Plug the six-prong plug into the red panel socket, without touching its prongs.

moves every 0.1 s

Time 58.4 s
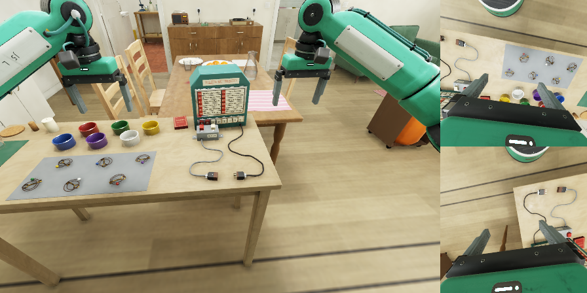C540 R555564379500600500400500492110e616549319 L425563367500600500400500492110e370548301

R500499499500500500487 L500499499
R495504497500503500500e497499502
R488511494500508500483e499496500
R478520491500514500500e497492501
R469529488500520500487e497487500
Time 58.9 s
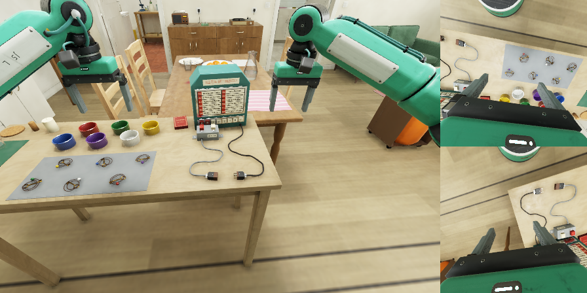C540 R548571376500600500400500506075e616547319 L425563367500600500400500492110e371548302

R464536486500525500500e492492504
R463537486501528500487e488503508
R464539487500530501500e485513511
R466539488500531501493e484514511
R469539488500532500500
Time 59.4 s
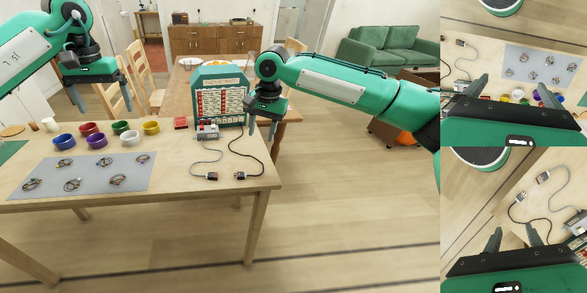C540 R530591370500600500417500555052e610548323 L425563367500600500400500492110e371547301

R471538488501532500500 L500499498
R475537490501533501500
R479535492500533501500
R483533493500533500500
R487532495500533500500
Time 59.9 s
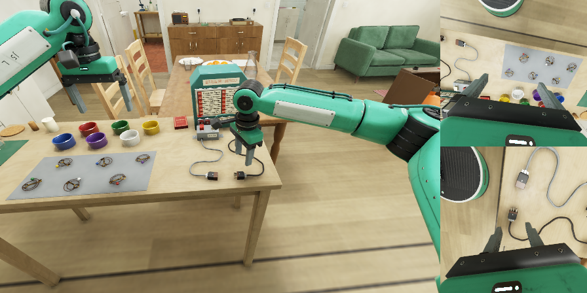C540 R518610366501600500462500593052e603556327 L425563367500600500400500492110e371547301

R492528496500529500500e494511503
R495521497501524501500
R498514498501518500500
R500510498500513500500
R500504499500507500500
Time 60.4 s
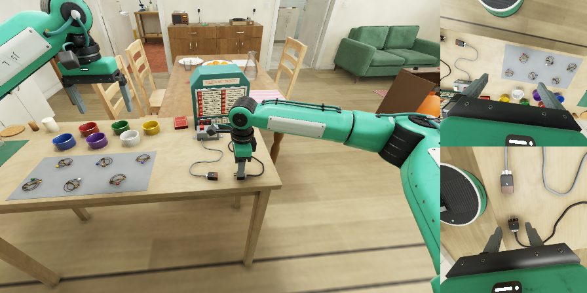C540 R516619365500600500497500600052e602561328 L425563367500600500400500492110e371548301

R500501499
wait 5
R501498499
hold
hold
hold
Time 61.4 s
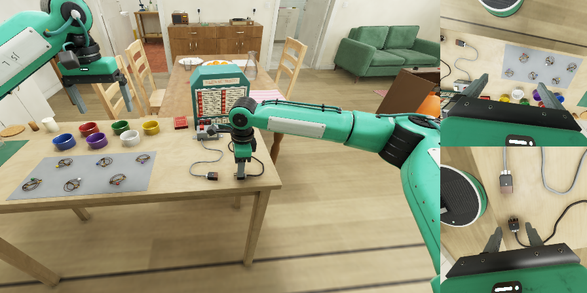C540 R516619365500600500497500600052e602561328 L425563367500600500400500492110e371548301

R501505499500501500489
R501511498
R501516498
R501516499
R501515500
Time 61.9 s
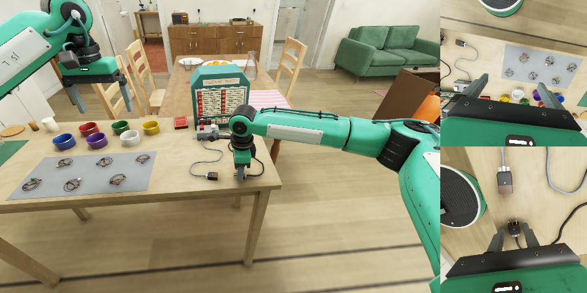C540 R516626365500600500498500600041e602564328 L425563367500600500400500492110e371548301

R500512499
R500509499
R501505499
R501502499
hold
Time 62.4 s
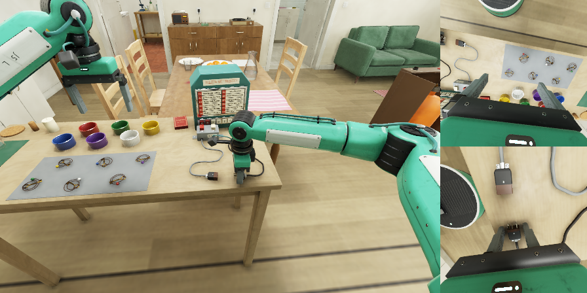C540 R516630365500600500498500600041e602567328 L425563367500600500400500492110e371548301

R500499499500500500460
hold
hold
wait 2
R501494499
R501489499
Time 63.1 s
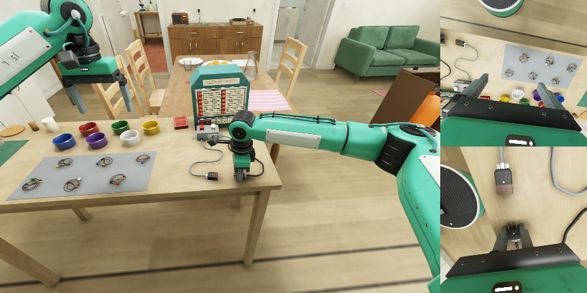C540 R516629365500600500498500600025e602566328 L425563367500600500400500492110e371548301

R500483499
R500480499
R500483500e499489501
R501488499e499491501
Re498497501
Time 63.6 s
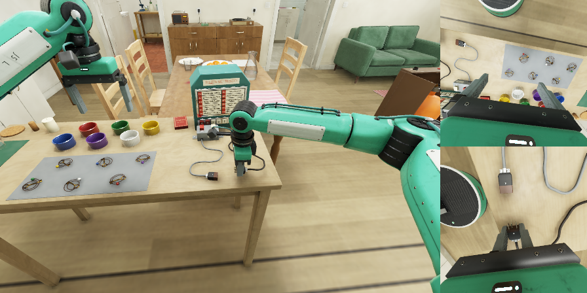C540 R516621365500600500498500600025e602562328 L425563367500600500400500492110e371548301

hold
R500499499
hold
R500498499501499500500 L502499499500500500490
R499496501505495500500 L507500499500501500500e503495502
R498492502509491500500 L515502499500502499481e504490502
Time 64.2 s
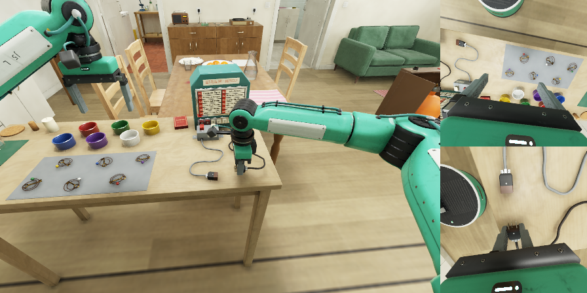C540 R516620365500600502495498600025e602561328 L426563367500600500400500493110e371547302

R496487503515485500500 L524504500501504499500e507484503
R494484505520480500500 L531505501501505498471e511482506
R492483506522477499500 L534505502501505498500e513479506
R491484507522477499500 L535506502501505498490e516486510
R491484507522477499500 L534507503501506498500e517495512
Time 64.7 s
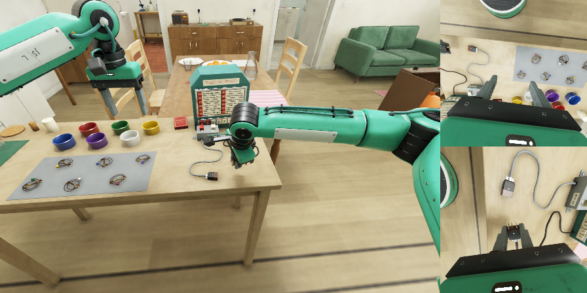C540 R513613369495594534462466586025e605557326 L441566368503600501400503501071e376538304

R491485507522477500500 L535507504500506497491
R490486508522477500500 L534507505500506497500
R489487508522477499500 L534507505501507497490
R488487508522476499500 L533508506501508498500
R488488508522476499500e514504492 L533508507501508497500
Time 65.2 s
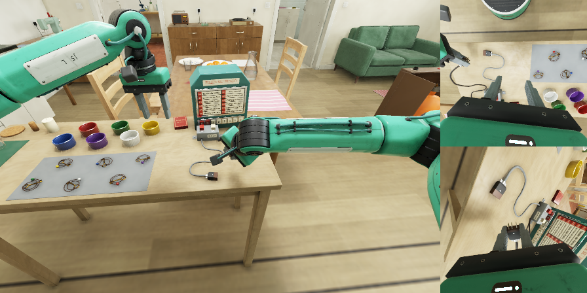C540 R507607373476574562433441545025e612557323 L458571371508600501401507513052e386540311

R489489509522477500500 L533508508501508497500
R488489509522477500500 L532509509501508497500
R487490509522477500500 L531509510501509496500
R486490509522477499500 L530510511501510496497
R485491510522477499500 L529511513502511496500
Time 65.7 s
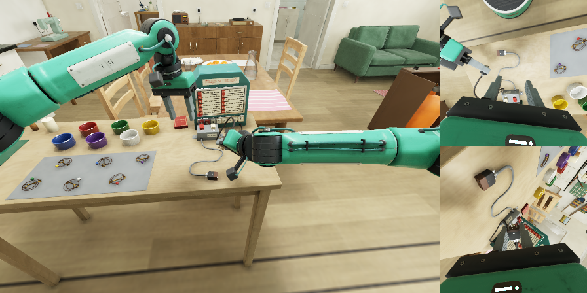C540 R500601378449548571424435489025e618561318 L475575376514599500405513529049e397543318

R485492511522477500500e507509495 L528513514502512496500e524507511
R485493511522476500500e505511496 L527514515501514495500
R485494510521477499500 L525514515501515495500
R487495509518481500500 L520515513501512495500
R489496507514485500500 L514513511502509496500
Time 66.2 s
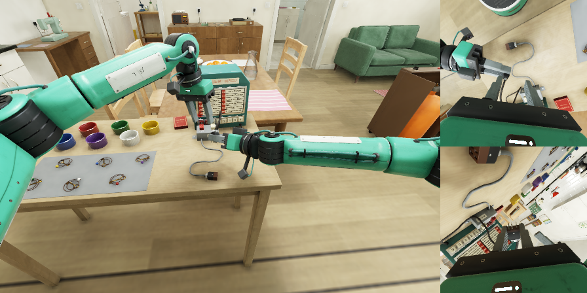C540 R494599384425526560436449443025e620567317 L487582383520598497415519549049e409548323

R493497503508491500500 L509511507
L506508504501502499500
R499498499501500500500 L503504501
hold
hold
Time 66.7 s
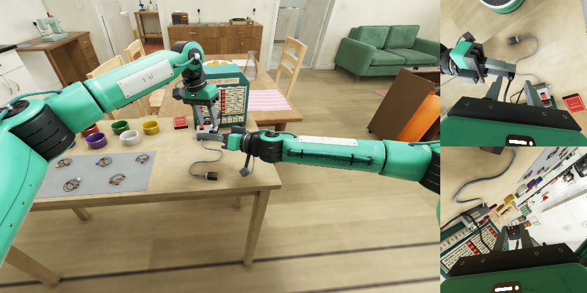C540 R492598385419521555443455432025e620570317 L492587386523597497419521554049e412550324

hold
hold
hold
R498499498 L498498498
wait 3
L502502498500500500489
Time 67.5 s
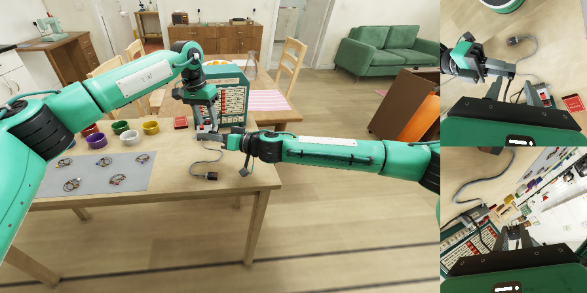C540 R491598385419521555443455432025e620570317 L491587386523597497419521554049e412550323

L504505498
L506508498499501500500
L505510498
L505512497
L504512497
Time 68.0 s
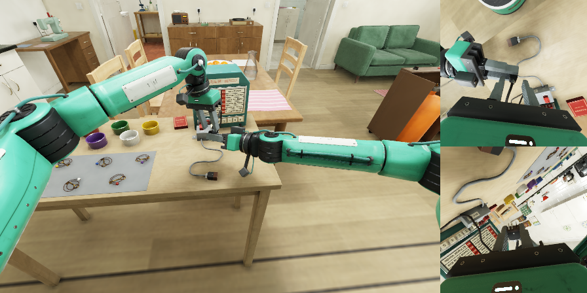C540 R491598385419521555443455432025e619570317 L493591386523597496419521555038e414553324

L503511498
L502509499
L501507499
L500504499
hold
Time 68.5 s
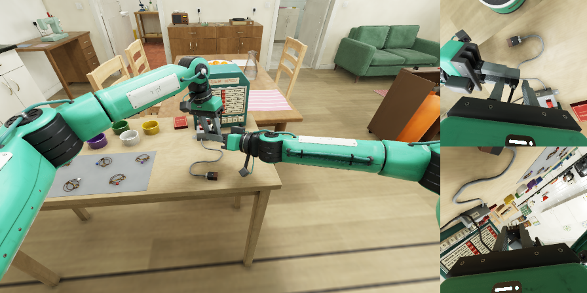C540 R491598385419521555443455432025e620570317 L495596385523597496419521555038e414555324

L500500499
L500499499500500500462
hold
hold
L499499498
hold
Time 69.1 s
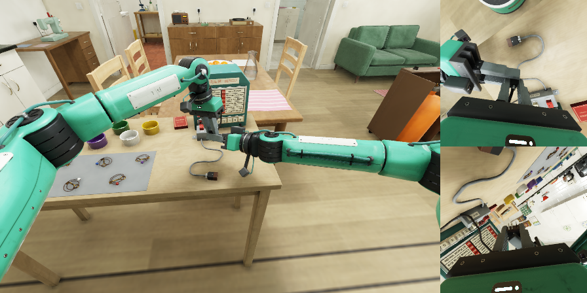C540 R491598385419521555443455432025e620570317 L495597385523597496419521555017e414555324

hold
hold
R499499500500499500522
hold
R499499499500500500500
hold
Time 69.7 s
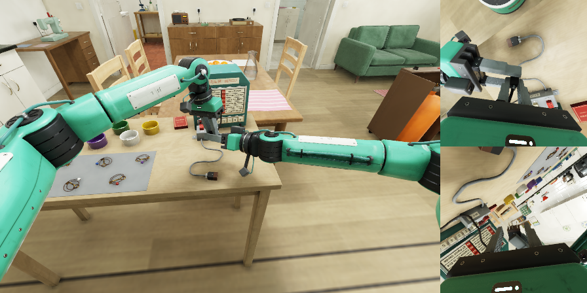C540 R491598385419521554443455431047e619570317 L495597385523597496419521555017e414555324

R503498496
R509496493
R518494489500499500500
R527493485
R533493485500498500500 L497498503501499500500
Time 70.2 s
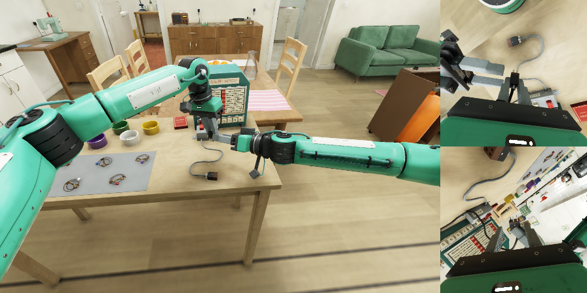C540 R500596380418521554444455431047e626568312 L495597385523597496419521555017e414555324

R537493489500497500500 L491498511502497501500
R538494497500496500500 L484498522505493501500
R538496503500496500500 L479500532509489501500
R538497507500496500500 L476502536511486502500
R537498509500496500500 L478504535512484502500
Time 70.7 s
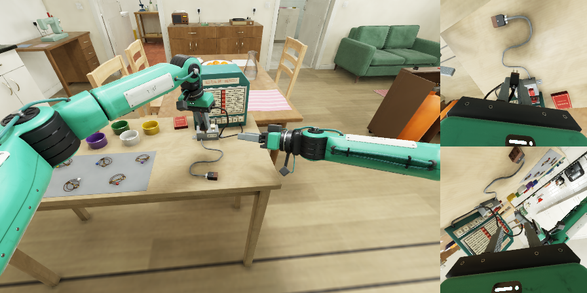C540 R520594381415520548448455427047e638562299 L486597400520597512410513542017e413554324

R533498510500497500500 L483504533512484502500
R526499509500498500500e506498492 L486505531513484502500e503500501
R517498506e503500496 L488507529513485502500
R507499502500499499500 L491507527512485502500
L494508525512484502500
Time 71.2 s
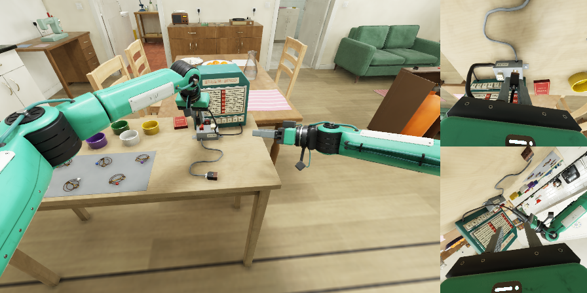C540 R530594384413521545450455426047e642559295 L481601415511593534402505520017e414554324

L497508524512484502500
L499508520512486502500
L500506517510488502500
L501505512508490501500
L501503508506493501500
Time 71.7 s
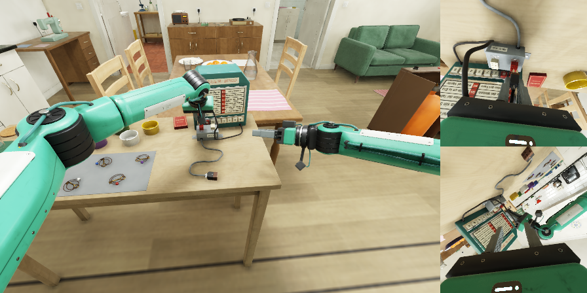C540 R530594384413521545450455426047e642559295 L481605425498586552400500496017e420555326

L501502504504496500500
L500500501502498500500
hold
hold
L499500499
L499501499
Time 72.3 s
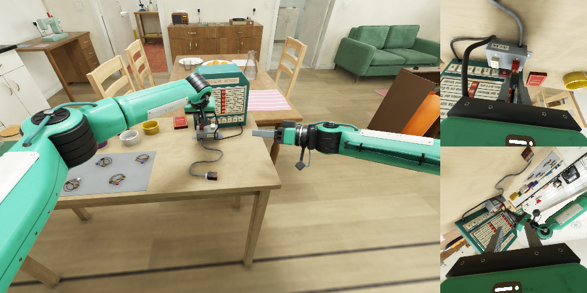C540 R530594384413521545450455426047e642559295 L481605427496584554400500492017e422556326

L499503499
L499504499
L499504499
L499504499
L500503499
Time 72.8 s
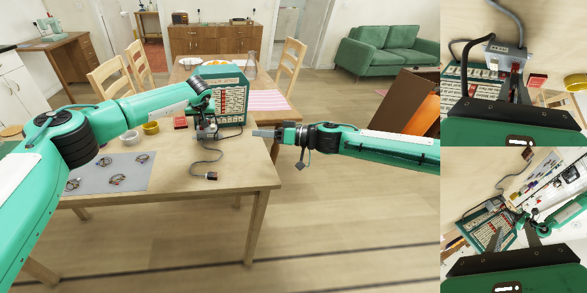C540 R530594384413521545450455426047e642559295 L481608427496584554400500492017e422557326

L500503499
L499504499
L499505498
L499505498
hold
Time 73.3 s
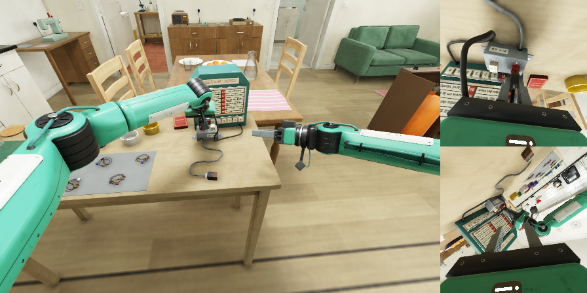C540 R530594384413521545450455426047e642559295 L481609427496583555400500492017e422558326

hold
hold
L499505498
L499507498
L499511498
L499513498
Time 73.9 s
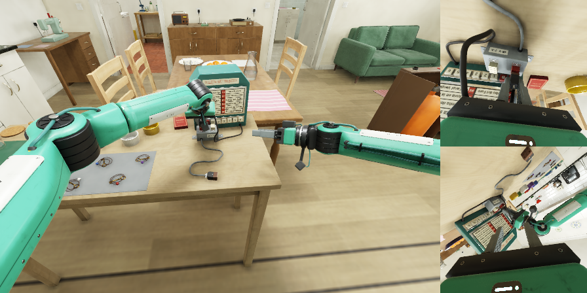C540 R530594384413521545450455426047e642559295 L481610428496583556400500492017e422558326

L499515498
L499517498
hold
hold
L499509498
L499505498
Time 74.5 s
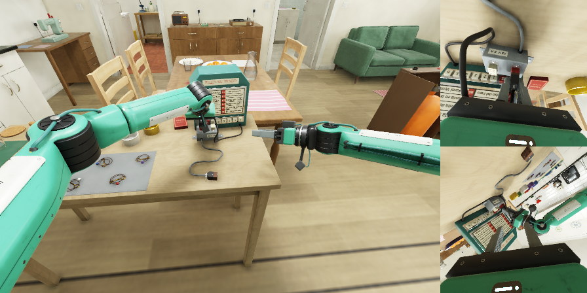C539 R530594385413521545450455426047e641559296 L481611428496583556400500492017e422559327

L499501498
L499497498
L499496498
hold
hold
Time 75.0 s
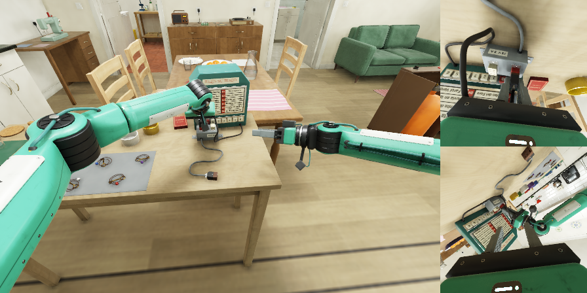C540 R530594384413521545450455426047e642559295 L481611427496584554400500492017e422558326

hold
hold
L499494497
hold
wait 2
L499495497501500500520
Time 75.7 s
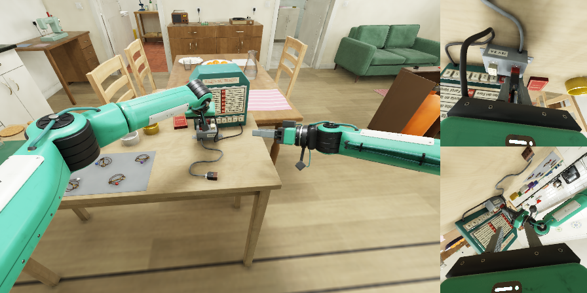C540 R530594384413521545450455426047e642559294 L481611427496584554400500492019e422558325

hold
L499499497
L500501498
L500495495
L500487490
